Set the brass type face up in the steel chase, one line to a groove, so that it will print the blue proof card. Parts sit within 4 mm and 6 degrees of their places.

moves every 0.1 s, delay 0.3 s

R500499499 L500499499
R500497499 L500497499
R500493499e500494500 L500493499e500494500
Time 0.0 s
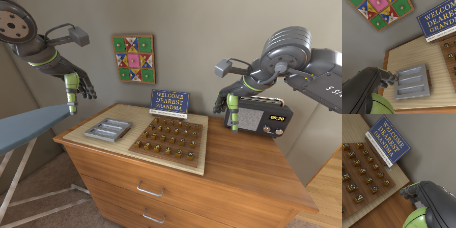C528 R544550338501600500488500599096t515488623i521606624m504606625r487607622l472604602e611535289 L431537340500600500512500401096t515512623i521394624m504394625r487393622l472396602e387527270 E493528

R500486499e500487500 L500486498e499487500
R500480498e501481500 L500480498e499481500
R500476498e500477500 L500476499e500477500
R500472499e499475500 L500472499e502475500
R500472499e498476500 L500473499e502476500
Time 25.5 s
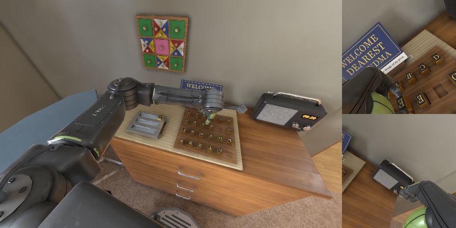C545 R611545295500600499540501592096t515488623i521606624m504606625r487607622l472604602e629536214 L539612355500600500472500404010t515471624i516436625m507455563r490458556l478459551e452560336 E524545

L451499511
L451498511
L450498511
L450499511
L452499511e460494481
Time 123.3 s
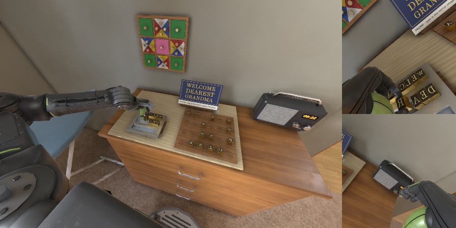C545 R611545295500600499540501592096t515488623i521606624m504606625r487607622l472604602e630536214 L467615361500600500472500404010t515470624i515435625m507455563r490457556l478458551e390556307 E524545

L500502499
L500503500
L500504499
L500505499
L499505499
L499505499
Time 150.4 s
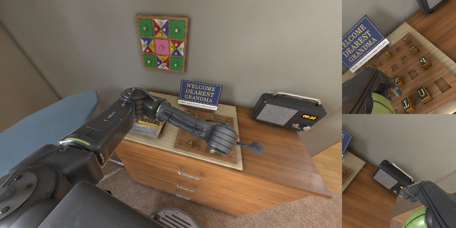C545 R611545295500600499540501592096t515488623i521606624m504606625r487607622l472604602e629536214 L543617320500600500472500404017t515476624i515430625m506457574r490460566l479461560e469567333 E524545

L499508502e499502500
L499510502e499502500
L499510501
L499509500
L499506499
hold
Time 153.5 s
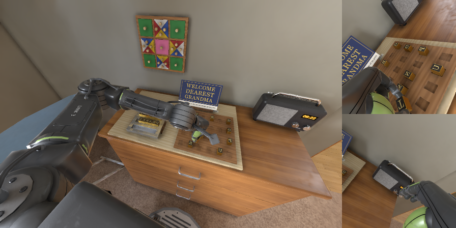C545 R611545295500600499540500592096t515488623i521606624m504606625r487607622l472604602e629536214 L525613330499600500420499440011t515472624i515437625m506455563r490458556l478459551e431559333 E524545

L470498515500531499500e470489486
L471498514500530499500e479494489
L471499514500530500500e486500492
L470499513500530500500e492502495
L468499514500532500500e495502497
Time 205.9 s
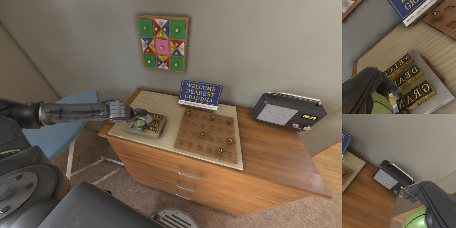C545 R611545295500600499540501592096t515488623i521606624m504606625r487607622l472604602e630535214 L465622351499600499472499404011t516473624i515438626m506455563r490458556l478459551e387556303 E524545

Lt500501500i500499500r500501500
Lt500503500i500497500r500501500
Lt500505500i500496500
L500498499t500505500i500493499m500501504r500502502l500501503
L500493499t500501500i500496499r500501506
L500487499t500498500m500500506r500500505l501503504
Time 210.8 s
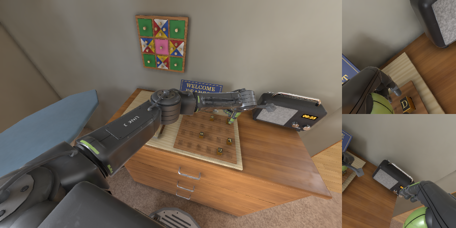C545 R611545295500600499540501592096t515488623i521606624m504606625r487607622l472604602e629536214 L577620363500600500472500404020t515478624i515429625m507457574r490459566l478461560e495563322 E524545

hold
hold
hold
hold
hold
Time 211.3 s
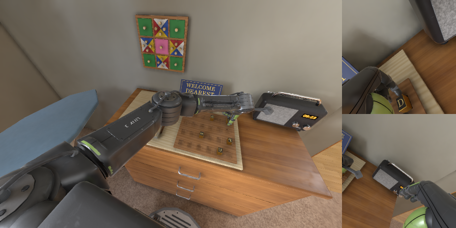C545 R611545295500600499540501592096t515488623i521606624m504606625r487607622l472604602e629535214 L577622363500600500472500404020t515478624i515429625m507457574r490459566l478461560e495563322 E524545

L499498499
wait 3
Lt500494500i500510500
hold
Lt500494500i500505500
Lt500495500i500499500
Lt501497499i501506499
Lt501492497i502513496m500500498r500500498l501500498
Lt502486496i503520494m500500497r500500497
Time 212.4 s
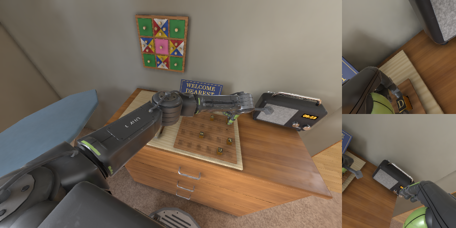C545 R611545295500600499540501592096t515488623i521606624m504606625r487607622l472604602e629535214 L577622363500600500472500404012t515472625i515434626m507457574r490459566l478461560e495563322 E524545

L499499499t502484495m500500497l501500497
Lt501484495m500500497r500500497
L499498498m500500497r500500497l501500497
L499493498m500500497r500500497
L498486498m500500497r500500497l500500498
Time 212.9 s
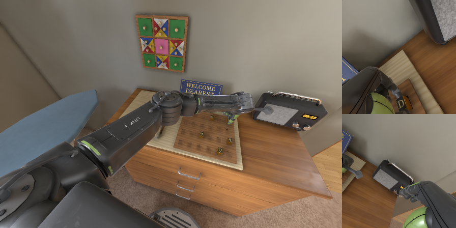C545 R611545295500600499540501592096t515488623i521606624m504606625r487607622l472604602e629535214 L577622363500600500472500404010t515471624i516436626m507456571r490460563l479461557e495563321 E524545

L494479499500503500500m500500497l500500498
L489477500500507500500m500500497r500499498l500499498
L482480499500512500500
L475486498500517500500m500499498r499499498l500499499
L467493497500524500500e450497521
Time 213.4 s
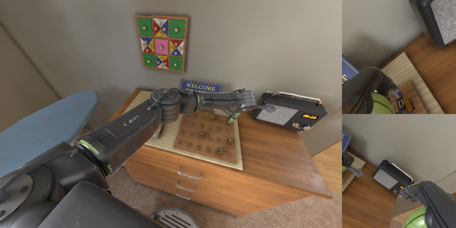C545 R611545295500600499540501592096t515488623i521606624m504606625r487607622l472604602e629535214 L576617363500600500469500405010t515471624i516437626m507456566r491460559l479461553e491560325 E524545

L460496497500529499500e442498520
L455498497500533499500m500499499r500498499l500499499e439500516
L453499496500535500500e441501510
L453498495500535500500
L453497495500535500500
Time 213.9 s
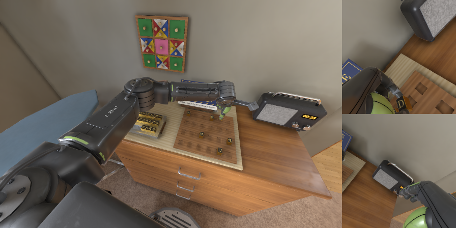C545 R611545295500600499540501592096t515488623i521606624m504606625r487607622l472604602e629536214 L560612361500600500433500425010t515471624i516437626m507455564r490459557l479459552e464559335 E524545

L453499496500536500500
L453499496499536500500
L453499496499535500500
L452500496499535500500
L452500496499536500500e481507494
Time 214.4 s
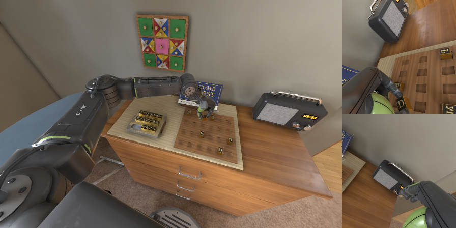C545 R611544295500600499540501592096t515488623i521606624m504606625r487607622l472604602e629535214 L536612359500600501402500481011t515471624i516437626m507454563r490457556l478459551e438560335 E524545

L453499495500536500500e487503496
L453499495500536500500e490500497
L453500495499536500500
L453500496499536501500
L453500495500535501500t502484496
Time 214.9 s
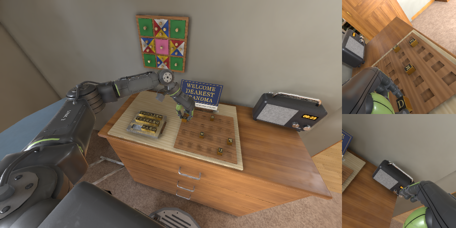C545 R611545295500600499540501592096t515488623i521606624m504606625r487607622l472604602e629536213 L512612356500600501410500544011t515471624i516437626m507454563r490457556l478459551e427564331 E524545

L452500495500535501500
L452500495499535501500
L453500496499536501500e496496499
L454500496500535501500e492492498
L457500496500533501500e490489497
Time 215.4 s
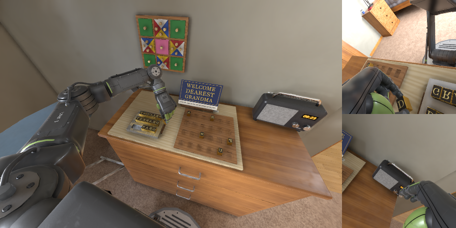C545 R611545295500600499540501592096t515488623i521606624m504606625r487607622l472604602e629536213 L487613354501600501455499589011t515472624i516437626m507454563r490457556l478459551e422564330 E524545

L461500496500529501500e491486498
L469501497500524501500e491485497
L476504497500518501500e495488499
L484504498500512501500e498493500
L490502499500507501500e498495499
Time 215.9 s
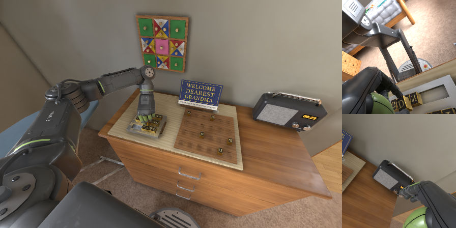C545 R611545295500600499540500592096t515488623i521606624m504606625r487607622l472604602e630536213 L464613352501600501512499599011t515472624i516437626m507454563r490457556l478459551e416558328 E524545

Le500498500
L499499499
hold
hold
hold
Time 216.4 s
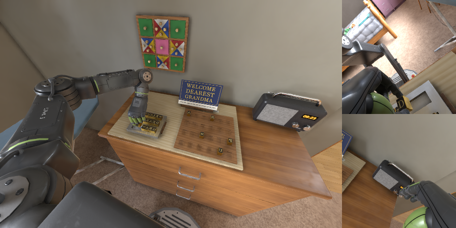C545 R611545295500600499540501592096t515488623i521606624m504606625r487607622l472604602e630536213 L458615352500600500528500596011t515472624i516437626m507454563r490457556l478459551e415555327 E524545

Lt503484495
L500499499
hold
hold
L500500498500501500500
L501501498
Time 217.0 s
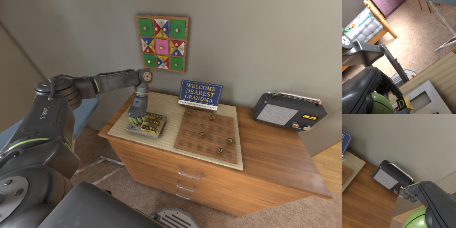C545 R611545295500600499540501592096t515488623i521606624m504606625r487607622l472604602e630536213 L458615352500600500528500596011t516472624i516437626m507454563r490457556l478459551e415555327 E524545

L501502498500501500500
L501503498
L500505498
L499505499
L499504499
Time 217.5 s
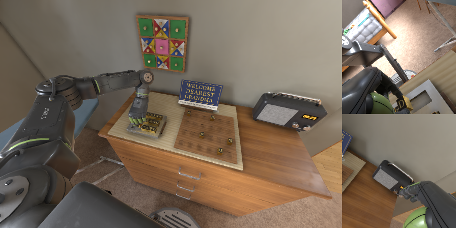C545 R611545295500600499540501592096t515488623i521606624m504606625r487607622l472604602e629536213 L459616351500600500529500596011t516472624i516437626m507454563r490457556l478459551e415556327 E524545

L500504499
L500505499
L499505500
L499504500
L501503499
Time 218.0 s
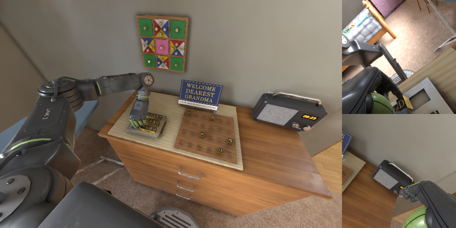C545 R611545295500600499540501592096t515488623i521606624m504606625r487607622l472604602e630536213 L459620351500600500529500596011t516472624i516437626m507454563r490457556l478459551e416557327 E524545

L502502498
L501501498
L500500499
L500500499t500484495
hold
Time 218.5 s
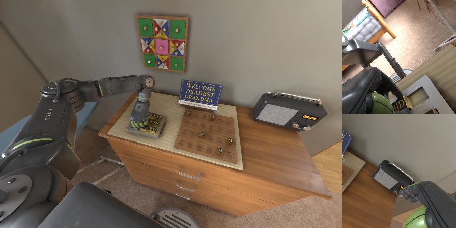C545 R611545295500600499540501592096t515488623i521606624m504606625r487607622l472604602e630536213 L459622351500600500529500596011t516472624i516437626m507454563r490457556l478459551e416558328 E524545

hold
Lt500489497i501512496
Lt500498499i500503499
Lt500502500i500498500
Lt500503500i500496500
L500499499t500503500i500496500
L500498499
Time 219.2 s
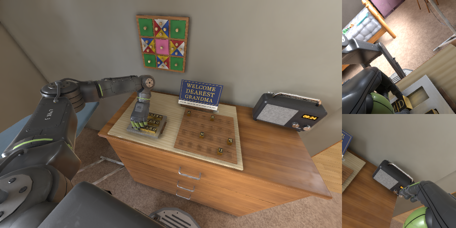C545 R611545295500600499540501592096t515488623i521606624m504606625r487607622l472604602e630536214 L460622351500600500529500596013t516473624i515435626m507454563r490457556l478459551e416558328 E524545

L500492499t500501500i500498500m500501504r500501504l500501501
L500487499m500502507l501502505
L501484499500497500500m500502507r500502507
L504484498500494500500m499500506l500501503
L510486498500488500500t499500501m500500502r500500503l500500502
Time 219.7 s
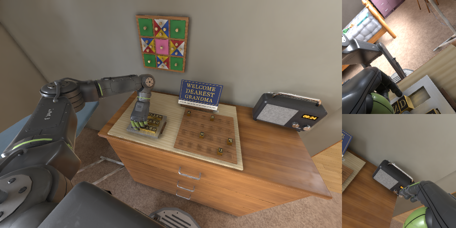C545 R611545295500600499540501592096t515488623i521606624m504606625r487607622l472604602e629536213 L460619351500600500529500596017t516476624i515431626m507456567r490458559l478460553e416557328 E524545

L515490497500482500500m500500502r500500502l500500502
L520495496500476499500m500500502r500500502e501498501
L524498495500471499500t500499500l500500502e498499499
L527499495500467500500m500500502r500501501e498502499
L529500495499466500500e495502497
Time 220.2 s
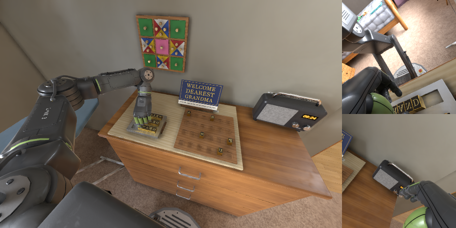C545 R611545295500600499540501592096t515488623i521606624m504606625r487607622l472604602e629536214 L466614350500600500503500600017t515476625i515431626m507457573r490459565l478461558e416556328 E524545

L530499495500465499500l501500501e494501497
L529499494500465499500e492501496
L529498494500465499500
L529499494500465500500
L529499495500464500500
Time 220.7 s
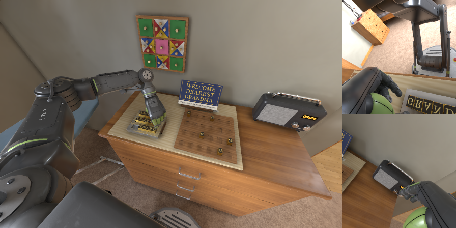C545 R611545295500600499540500592096t515488623i521606624m504606625r487607622l472604602e629536213 L482614348500600500443500583017t515475625i515431626m507457574r490460566l479461559e413557326 E524545

L529499495500465499500
L529500495501465499500e496494498
L529500495501465500500e501491501
L527499495501466500500e504490503
L526499494500468499500e508491505
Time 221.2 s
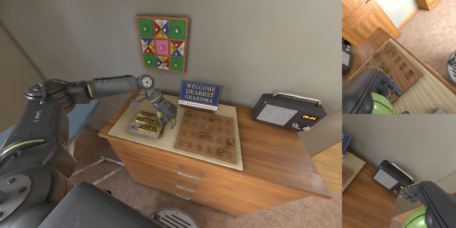C545 R611545295500600499540501592096t515488623i521606624m504606625r487607622l472604602e630536213 L498614346500600500405500531017t515475625i515431626m507457574r490460566l479461560e410556324 E524545

L526499494500469499500e514494508
Re500499499 L526499495500469500500e518503510
Re500500499 L527499495500468500500e523515511
L527499495500466499500e529517512
Re500500501 L529498495500465499500
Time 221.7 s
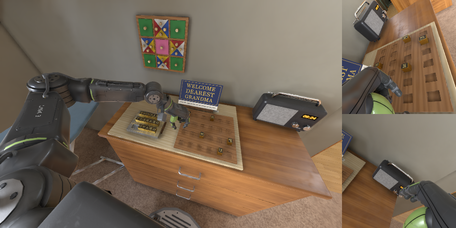C545 R611545295500600499540500592096t515488623i521606624m504606625r487607622l472604602e629536214 L512614343499600500404499473017t515475625i515431626m507457574r490460566l479461560e415553328 E524545

L530498496501464499500
L528500495500465500500
L526499496500468499500e553504508
L522502496500473500500e547503505
L517504496500479500500
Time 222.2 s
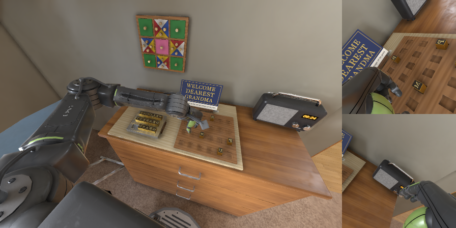C545 R611545295500600499540501592096t515488623i521606624m504606625r487607622l472604602e629536213 L528614341500600500438500421017t515475625i515431626m507457574r490460566l479461560e437560335 E524545

L511505497500484500500
L506504499501490500500
L502504499500495500500
L500502499500498500500
hold
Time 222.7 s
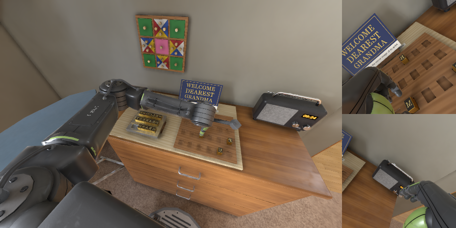C545 R611545295500600499540501592096t515488623i521606624m504606625r487607622l472604602e629535214 L536616340500600500470500405017t515475625i515431626m507457574r490460566l479461560e454562336 E524545

hold
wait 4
L498499500
hold
hold
hold
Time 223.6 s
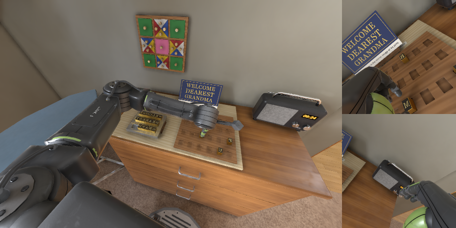C545 R611545295500600499540501592096t515488623i521606624m504606625r487607622l472604602e629536214 L537617340500600500472500404017t515475625i515431626m507457574r490460566l479461560e455562336 E524545

L499504500t500502500i500498500
L500508500
L500511500
L499511500
L498509499
L499506499
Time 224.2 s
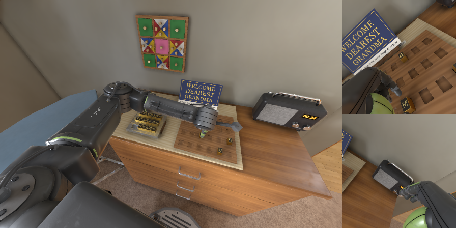C545 R611545295500600499540501592096t515488623i521606624m504606625r487607622l472604602e629536214 L537620340500600500472500404019t515477625i515429626m507457574r490460566l479461560e456564335 E524545

hold
hold
hold
Lt500493500i499505500
hold
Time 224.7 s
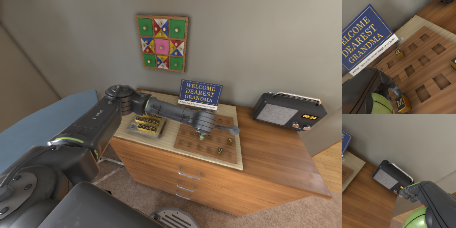C545 R611545295500600499540501592096t515488623i521606624m504606625r487607622l472604602e629536214 L537623340500600500471500404020t515477625i515429626m507457574r490460566l479461560e456566335 E524545

Lt500493500i500506500
Lt500495500i501506500
Lt500496499i501505499
Lt501490497i502511497m500500497r500499498l500500498
Lt502483494i502516494r500500497
Lt502483494i502516494m500500497r500500497l501500497
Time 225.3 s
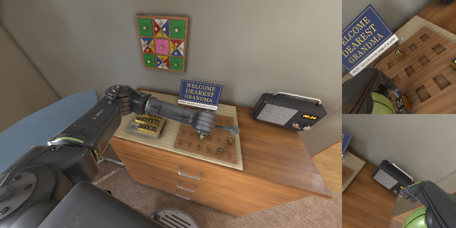C545 R611545295500600499540501592096t515488623i521606624m504606625r487607622l472604602e629536214 L537623340500600500471500404011t515471625i515434626m507457574r490460566l479461560e456566335 E524545

Lt502481494i502517494m500500497r500500497
L498498500m500500497r500500497l501500498
L498493500m500500497r500500497l500500498
L498486500m500500497r500500497l500500498
L495480500e496487502
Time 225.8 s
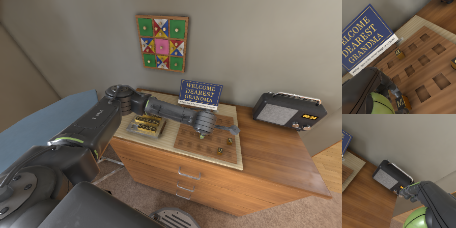C545 R611545295500600499540501592096t515488623i521606624m504606625r487607622l472604602e629536214 L537623340500600500471500404009t515470624i515435625m507456569r490460562l479461556e455566335 E524545

L489477501m500500497r500499497l500499498
L480481502
L471487504m500500497l500499498
L461493506
L453497507m500499498r499499499l500499499e451494495
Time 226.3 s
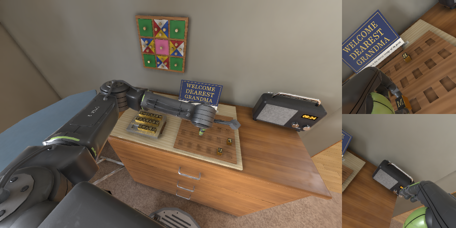C545 R611545295500600499540501592096t515488623i521606624m504606625r487607622l472604602e629536213 L533615341500600500472500404009t515470624i515435625m507456565r491459557l479460553e451561336 E524545

L448499507
L446499507
L445499508i503517495r500498499
L444499508
L444500508e445492469
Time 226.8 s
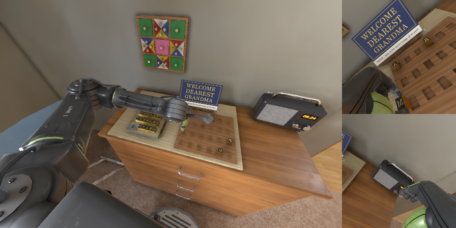C545 R611545295500600499540501592096t515488623i521606624m504606625r487607622l472604602e629536213 L508613344500600500472500404009t515470624i515435625m507455563r490458556l478459551e425559331 E524545

L445500508
L445499508
L445499508
L450499507
L455500506
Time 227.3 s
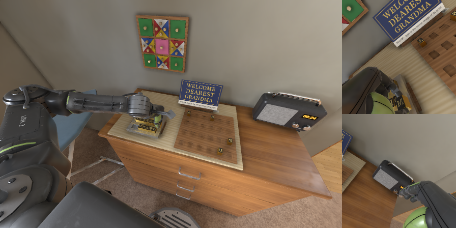C545 R611545295500600499540501592096t515488623i521606624m504606625r487607622l472604602e630536214 L479613349500600500471500404009t515469624i515435625m507455563r490457556l478459551e396556314 E524545

L464502505
L473503504
L482503502
L489503501
hold
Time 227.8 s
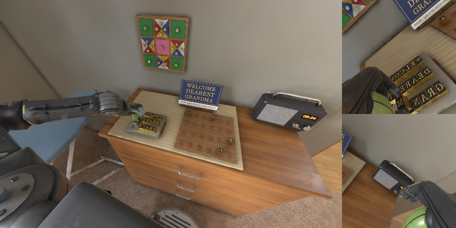C545 R611545295500600499540501592096t515488623i521606624m504606625r487607622l472604602e630536214 L458614352500600500471500404009t515469624i515435625m507455563r490457556l478459551e382554295 E524545

hold
L500499499
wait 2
L501500499501499501500
L501501499501498502500
L501502499
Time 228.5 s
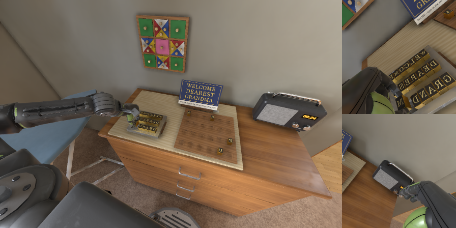C545 R611545295500600499540501592096t515488623i521606624m504606625r487607622l472604602e630536214 L455615353500600500472500404009t515469624i515435625m507455563r490457556l478459551e381554293 E524545

L500504499
L500505499
L500505499
L500504499
L500504499
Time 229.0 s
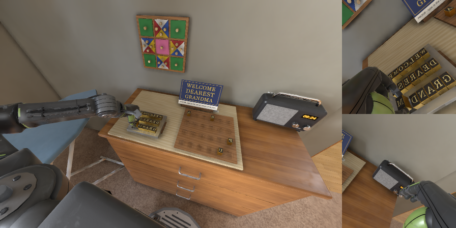C545 R611545295500600499540501592096t515488623i521606624m504606625r487607622l472604602e630536214 L455617352498600500473500404009t515469624i515435625m507455563r490457556l478459551e382554295 E524545

L500504499
L500504499
L500503499
L502503499
L502502498
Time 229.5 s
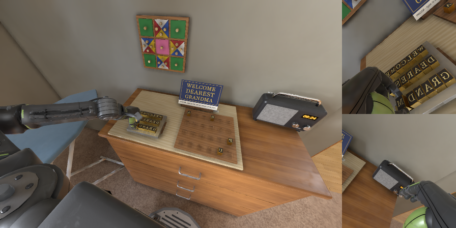C545 R611545295500600499540501592096t515488623i521606624m504606625r487607622l472604602e630536214 L455620352498600500473500404009t515469624i515435625m507455563r490457556l478459551e382555295 E524545

L501501498
L500500499
hold
hold
hold
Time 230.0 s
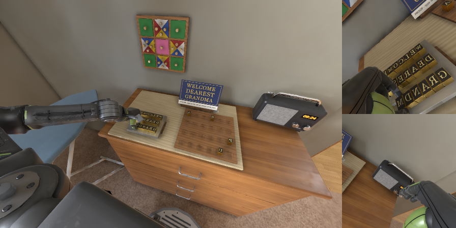C545 R611545295500600499540501592096t515488623i521606624m504606625r487607622l472604602e630536214 L456622352498600501473500404009t515469624i515435625m507455563r490457556l478459551e382555296 E524545

hold
Lt501490497i501510497
Lt500499500i500501500
Lt500502500i500498500
Lt500504500i500496500
hold
L500498499t500503500m500500501
L500493499i500501500m500501505r500501502l500501504
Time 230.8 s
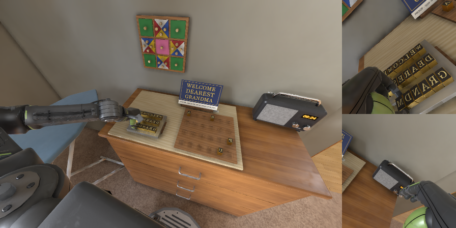C545 R611545295500600499540501592096t515488623i521606624m504606625r487607622l472604602e630536214 L456622352498600501473500404012t515472625i515433625m507455563r490457556l478459551e382555296 E524545

L500487499i500501500m500501506r500502506l500501503
L504484500t500501500m499500506r500502504l500502506
L508483502m499500506r500501506l501501504
L516486505m500500505r500501505l501501504
L523490508
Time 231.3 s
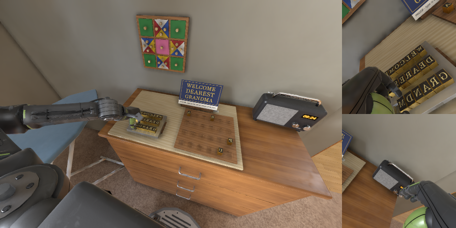C545 R611545295500600499540501592096t515488623i521606624m504606625r487607622l472604602e630536214 L456619352498600501473500404016t515475624i515431625m507457568r490459560l478460554e382555296 E524545

L532495511m500500502r500500502
L539497514500501499500e530501537
L544499515
L545499515
L546499515
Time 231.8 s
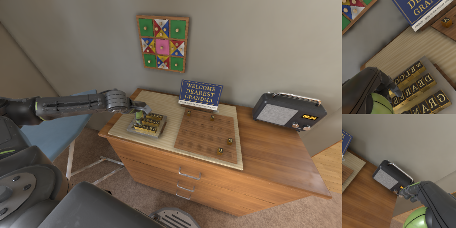C545 R611545295500600499540500592096t515488623i521606624m504606625r487607622l472604602e630536214 L468614357498600500473500404016t515475624i515431625m506457574r490460565l479461559e392556309 E524545

L546498515
L546498515500500499500
L545499515
L545499515e544500520
L544499515e545499517
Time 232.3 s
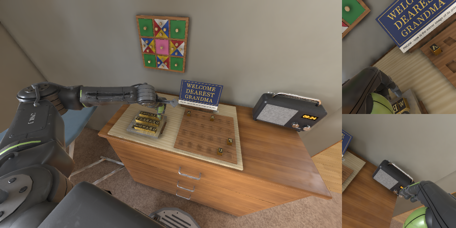C545 R611545295500600499540501592096t515488623i521606624m504606625r487607622l472604602e629536213 L492614366499600500472500404016t515475624i515431625m506457574r490460566l479461559e413558326 E524545

L541499514e542500513
L536501512500501499500
L529503510
L521506507
L514505505
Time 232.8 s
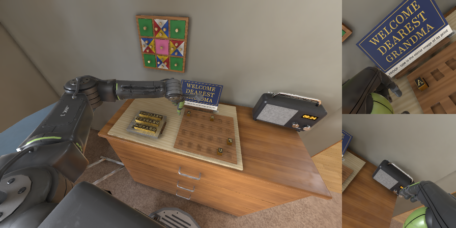C545 R611545295500600499540501592096t515488623i521606624m504606625r487607622l472604602e629536213 L516614374499600500472500404016t515475624i515431625m506457574r490460566l479461559e435558334 E524545

L508504503
hold
hold
hold
hold
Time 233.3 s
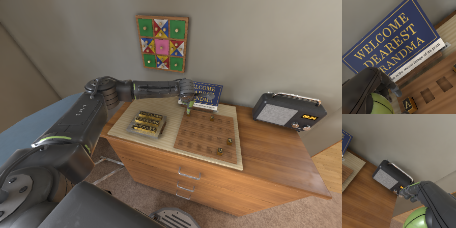C545 R611545295500600499540501592096t515488623i521606624m504606625r487607622l472604602e629536213 L525617377500600500471500404016t515475624i515431625m506457574r490460566l479461559e443560335 E524545

L499504500t500502500i500498500
L499509500
L499512500t500502500
L498511500
L498508500
L499505500
